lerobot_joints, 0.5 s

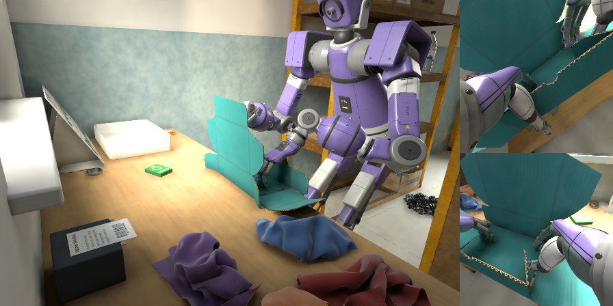R joints 33 18 -11 115 33 -69 26, 481 -87 777, -2 49 -87, 100 6 1, 33, tips 17 24 124, 21 72 126, 4 72 125, -13 72 122. L joints 48 29 -49 122 4 -84 50, 443 66 755, 2 0 -100, -99 10 -2, 91, tips 15 9 124, 21 -96 125, 3 -98 124, -13 -89 121. Torso joints 383. Base. Camera 1041 740 1155, -50 -80 -33, -85 53 2
{"right_j1.pos": 33.0, "right_j2.pos": 17.6, "right_j3.pos": -11.3, "right_j4.pos": 115.3, "right_j5.pos": 32.9, "right_j6.pos": -69.3, "right_j7.pos": 26.0, "right_grip.pos": 34, "right_thumb_x.pos": 17.0, "right_thumb_y.pos": 24.0, "right_thumb_z.pos": 124.4, "right_index_x.pos": 21.4, "right_index_y.pos": 71.6, "right_index_z.pos": 125.7, "right_middle_x.pos": 3.9, "right_middle_y.pos": 71.7, "right_middle_z.pos": 125.3, "right_ring_x.pos": -12.6, "right_ring_y.pos": 72.5, "right_ring_z.pos": 122.0, "left_j1.pos": 47.9, "left_j2.pos": 29.4, "left_j3.pos": -49.4, "left_j4.pos": 121.7, "left_j5.pos": 4.4, "left_j6.pos": -83.6, "left_j7.pos": 50.4, "left_grip.pos": 95, "left_thumb_x.pos": 15.5, "left_thumb_y.pos": 9.2, "left_thumb_z.pos": 123.7, "left_index_x.pos": 20.6, "left_index_y.pos": -96.3, "left_index_z.pos": 125.3, "left_middle_x.pos": 3.1, "left_middle_y.pos": -97.8, "left_middle_z.pos": 123.9, "left_ring_x.pos": -12.8, "left_ring_y.pos": -89.4, "left_ring_z.pos": 121.2, "t1.pos": 383.2, "forward.pos": 0.0, "left.pos": 0.0, "turn_left.pos": 0.0}

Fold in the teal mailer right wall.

{"right_j1.pos": 33.9, "right_j2.pos": 28.6, "right_j3.pos": -2.1, "right_j4.pos": 107.7, "right_j5.pos": 48.9, "right_j6.pos": -65.2, "right_j7.pos": 13.2, "right_grip.pos": 45, "right_thumb_x.pos": 15.5, "right_thumb_y.pos": 17.0, "right_thumb_z.pos": 124.4, "right_index_x.pos": 21.4, "right_index_y.pos": 75.8, "right_index_z.pos": 125.7, "right_middle_x.pos": 3.9, "right_middle_y.pos": 75.9, "right_middle_z.pos": 125.3, "right_ring_x.pos": -12.6, "right_ring_y.pos": 76.6, "right_ring_z.pos": 122.0, "left_j1.pos": 48.1, "left_j2.pos": 29.2, "left_j3.pos": -49.4, "left_j4.pos": 120.0, "left_j5.pos": 6.3, "left_j6.pos": -83.8, "left_j7.pos": 49.9, "left_grip.pos": 92, "left_thumb_x.pos": 15.5, "left_thumb_y.pos": 9.3, "left_thumb_z.pos": 124.2, "left_index_x.pos": 20.9, "left_index_y.pos": -94.2, "left_index_z.pos": 126.2, "left_middle_x.pos": 3.7, "left_middle_y.pos": -93.1, "left_middle_z.pos": 125.5, "left_ring_x.pos": -12.9, "left_ring_y.pos": -89.2, "left_ring_z.pos": 121.2, "t1.pos": 383.3, "forward.pos": 0.0, "left.pos": 0.0, "turn_left.pos": 0.0}
